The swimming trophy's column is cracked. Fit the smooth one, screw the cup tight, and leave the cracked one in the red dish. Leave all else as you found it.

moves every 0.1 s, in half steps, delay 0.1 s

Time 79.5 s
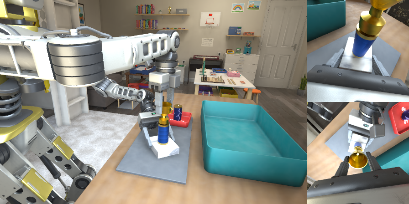C520 R511557392500600500559499581048e468510334 L511590393532556424408500461080e439563482

R500500500499572502500
R498500499500596500500
R498500499500606500490
R498500499500610500500
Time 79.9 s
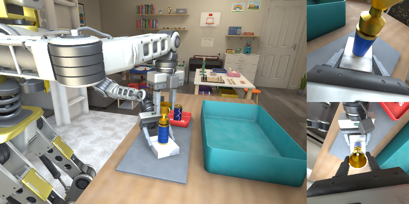C520 R511557392500600500588500547048e468510334 L511590393532556424408500461080e439563482

R500500500500610500500
R500500500500610500500
R500500500500610500500
R498500499500610500500
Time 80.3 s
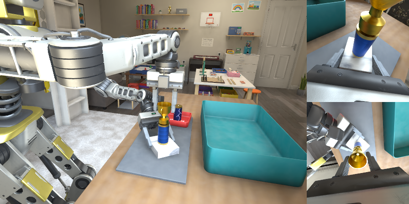C520 R511557392500600500594500467048e469511335 L511590393532556423408500461080e439563482

R498500499500612500500
R500500500500612500500
R500500500500610500500e500498500
R500500500500610500500
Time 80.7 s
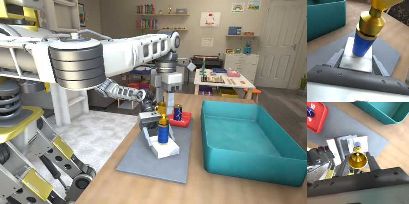C520 R511557392500600500539500408048e469512335 L511590393532556424408500461080e439563482

R500500500500610500500
R500500500500610500500
R500500500500604500500
R500500500500564500500
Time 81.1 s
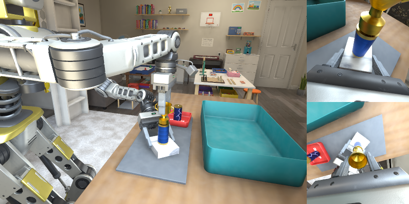C520 R511557392500600500458500409048e469512335 L511590393532556423408500461080e439563482

R500500500500516500532
R500500500500466500500
R500500500500428500500
R500500500500406500500
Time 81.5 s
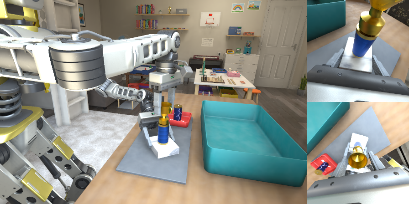C520 R511557392500600500443500418078e469512335 L511590393532556424408500461080e439563482

R500500500500394500500
R500500500500390500500
R500500500500390500500
R500500500502390501500
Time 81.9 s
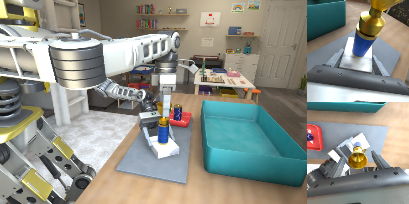C520 R511557392500600500516500401080e469511335 L511590393532556423408500461080e439563482

R500500500502390501500
R501500498500390500500
R500500497501390498500
R498500499500390500500
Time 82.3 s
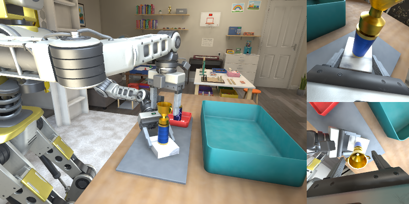C520 R511557392500600500584500445080e469511335 L511590393532556424408500461080e439563482

R500500500500390500500
R502500501500390500500
R500500500500390500500
R500500500500390500500
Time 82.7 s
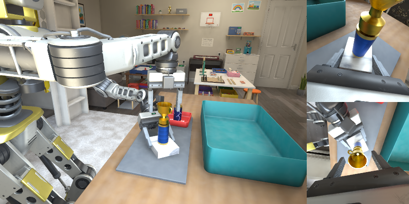C520 R511557392500600500597500525080e468511335 L511590393532556424408500461080e439563482

R500500500500398500460
R500500500500436500500
R500500500500476500500
hold
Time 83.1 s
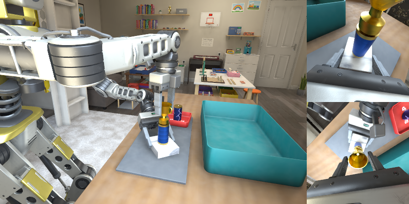C520 R511557392500600500559500581048e468510335 L511590393532556423408500461080e439563482

hold
hold
R498500499500500500490
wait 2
R500500500500538500500
R500500500500576500500
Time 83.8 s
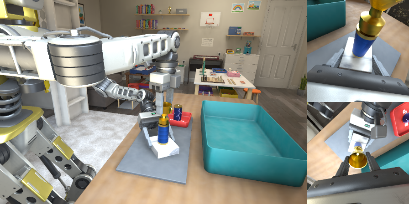C520 R511557392500600500557500582048e468510334 L511590393532556424408500461080e439563482

R500500500500596500500
R500500500500606500500
R500500500500610500500
R500500500500610500500
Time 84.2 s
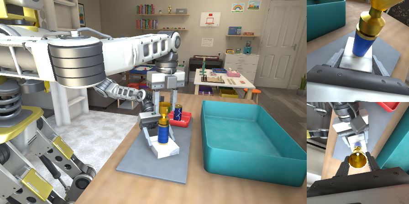C520 R511557392500600500596500528048e469511335 L511590393532556423408500461080e439563482

R500500500500610500500
R500500500500610500500
R500500500500610500500
R500500500500610500500e502494501
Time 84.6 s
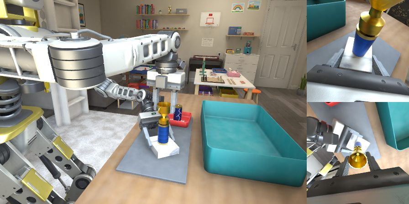C520 R511557392500600500586500448048e468511335 L511590393532556423408500461080e439563482

R500500500500610500500
R500500500500612500500
R501500498500612500500
R501500498500610500500
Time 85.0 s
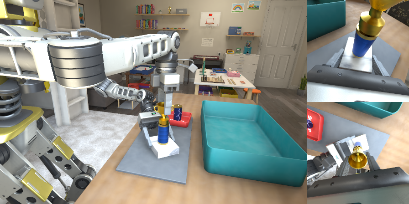C520 R511557392500600500519500402048e468511335 L511590393532556424408500461080e439563482

R501500498500610500500
R500500500500604500500
R500500500500564500500
R500500500500516500532
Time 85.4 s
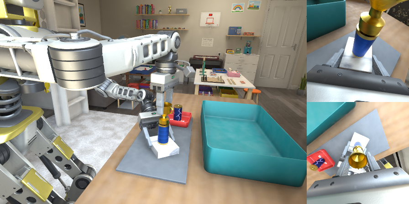C520 R511557392500600501442500419048e468512334 L511590393532556424408500461080e439563482

R500500500500466500500
R500500500500428500500
R500500500500406500500
R500500500500394500500
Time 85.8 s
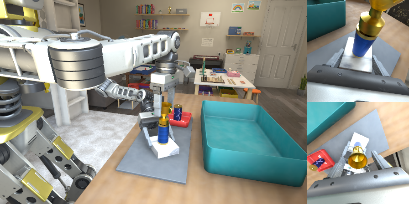C520 R511557392500600500457500410080e468511335 L511590393532556423408500461080e439563482

R500500500500390500500
R500500500500390500500
R500500500500390500500
R500500500500390500500
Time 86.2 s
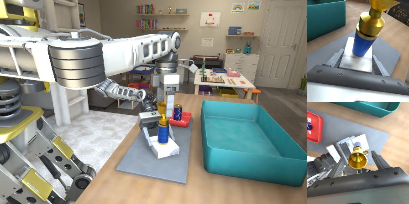C520 R511557392500600500536500407080e469511335 L511590393532556423408500461080e439563482

R500500500500390500500
R500500500500390500500
R500500500500390500500
R500500500500388500500
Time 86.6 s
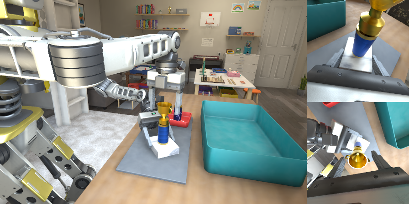C520 R511557392500600500593500464080e469511335 L511590393532556423408500461080e439563482

R500500500500388500500
R500500500500390500500
R500500500502392501500
R500500500502400501460
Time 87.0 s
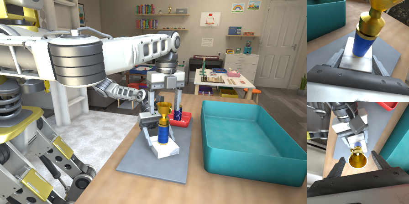C520 R511557392500600500589500545080e469510335 L511590393532556423408500461080e439563482

R500500500500436500500
R500500500500482500500
R498500499500532500500
R498500499500572500500
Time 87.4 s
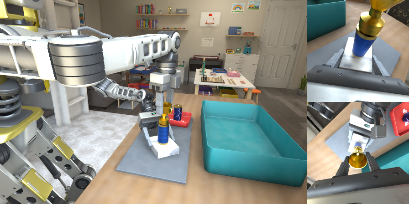C520 R511557392500600500559500581047e469510335 L511590393532556424408500461080e439563482

R500500500500596500500
R500500500500606500490
R500500500500610500500
R500500500500610500500
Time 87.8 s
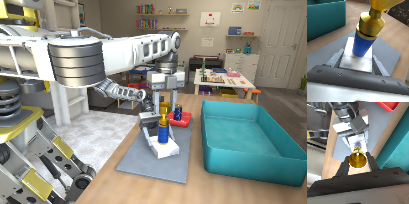C520 R511557392500600500596500528047e468511335 L511590393532556424408500461080e439563482

R500500500500610500500
R500500500500610500500
R500500500500610500500
R500500500500610500500
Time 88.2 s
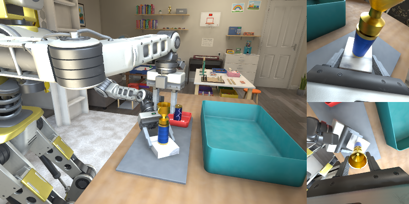C520 R511557392500600500586500448047e468511335 L511590393532556424408500461080e439563482

R500500500500610500500
R500500500500610500500
R501500498500612500500
R501500498500612500500e502494501
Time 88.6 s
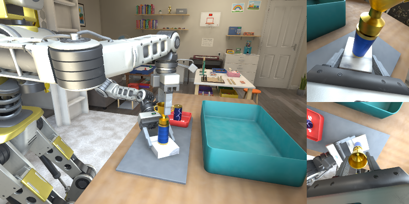C520 R511558392500600500520500402047e468512335 L511590393532556424408500461080e439563482

R500500500500610500500
R500500500500602500500
R500500500500564500500
R500500500500524500500
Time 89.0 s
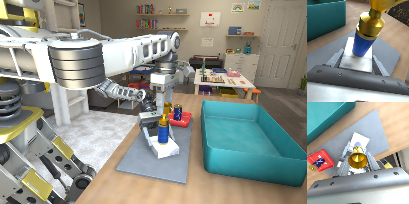C520 R511558392500600500442500418047e468511335 L511590393532556424408500461080e439563482

hold
hold
R500500497500500500533
R500500497500494500500
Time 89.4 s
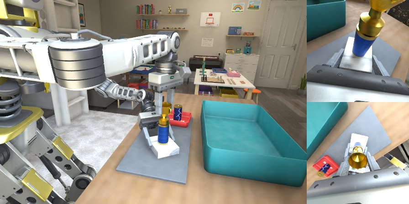C520 R511558392500600500434500425047e469511335 L511590393532556424408500461080e439563482

R500500500500464500500
R499500502500428500500
R500500500500404500500
R500500500500394500500
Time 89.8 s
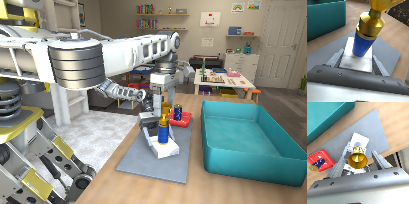C520 R511558392500600500457500410080e468511335 L511590393532556424408500461080e439563482

R500500500500390500500
R500500500500388500500
R500500500500390500500
R500500500500390500500
